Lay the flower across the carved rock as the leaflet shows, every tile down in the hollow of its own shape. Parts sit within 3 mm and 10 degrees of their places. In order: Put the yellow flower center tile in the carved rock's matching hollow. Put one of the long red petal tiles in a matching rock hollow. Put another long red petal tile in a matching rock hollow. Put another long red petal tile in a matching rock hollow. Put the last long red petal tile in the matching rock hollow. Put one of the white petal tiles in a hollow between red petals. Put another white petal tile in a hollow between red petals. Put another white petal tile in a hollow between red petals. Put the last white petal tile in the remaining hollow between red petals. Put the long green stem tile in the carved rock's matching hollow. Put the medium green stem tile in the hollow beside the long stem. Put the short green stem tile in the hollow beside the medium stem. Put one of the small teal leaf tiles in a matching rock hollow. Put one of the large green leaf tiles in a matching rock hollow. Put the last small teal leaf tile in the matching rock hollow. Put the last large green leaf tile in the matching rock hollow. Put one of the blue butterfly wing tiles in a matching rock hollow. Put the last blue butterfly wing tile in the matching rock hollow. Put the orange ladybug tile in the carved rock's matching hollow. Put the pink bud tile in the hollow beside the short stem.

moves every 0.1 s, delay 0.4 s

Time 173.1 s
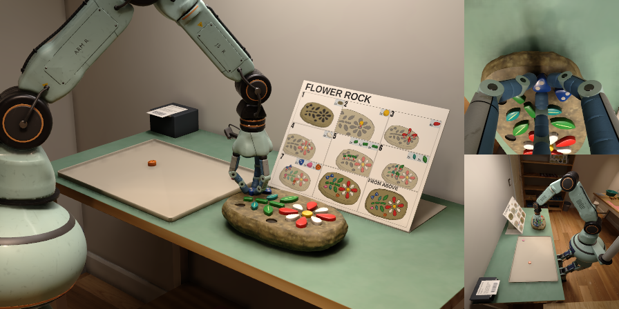C520 R513670650500600500599500516017t500484647i514508647m485509647e453546635

Ri503502500m498501500
hold
R500499500
R499494501
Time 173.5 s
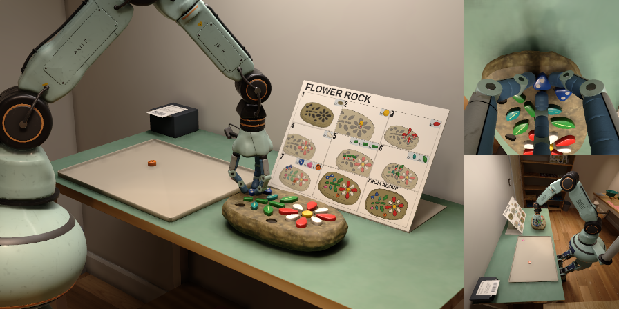C520 R513669650500600500599500516024t500480647i517510647m482511647e452546635

R497488503
R489487512500502500500
R481489523500504500500
R473493532500507500500
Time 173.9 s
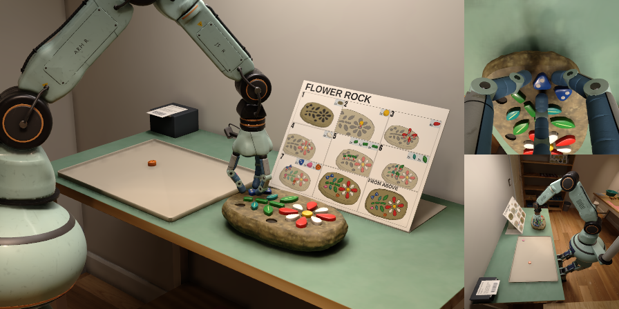C520 R513669650500600500599500516029t500477647i519512647m480511647e452546635

R468496538500509500500
R467498539500509501500
R466500540500509501500
R467500540500509500500
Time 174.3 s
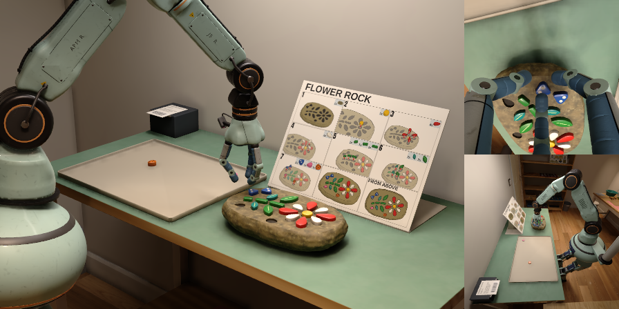C520 R505664659500600500600500510029t500477647i519512647m481511647e445541638

R466500540501509500500
R467500539501509501500
R466501540501510501500
R467502540500510500500
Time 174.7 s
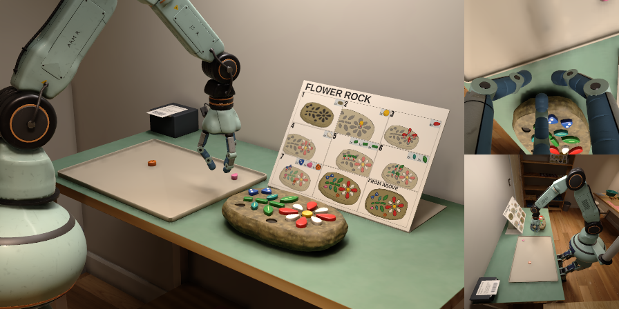C520 R490663677501600499600499496029t500477647i519512647m481511647e438539645

R466503540500509500500
R466504540501509501500
R467505540501510501500
R468506539501509500500
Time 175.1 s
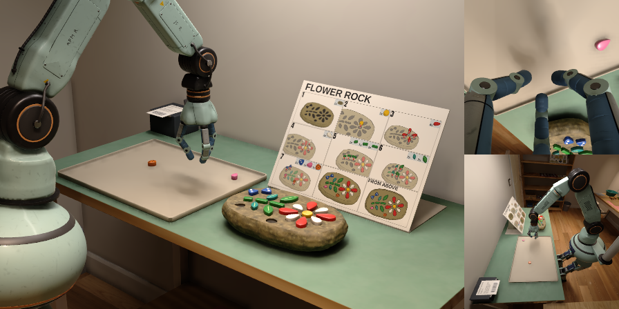C520 R476664694501600499598499482029t500477647i519512647m481511647e432539652

R467507540501509500500
R467510539500510500500
R468512538500509500500
R472514533501508501500
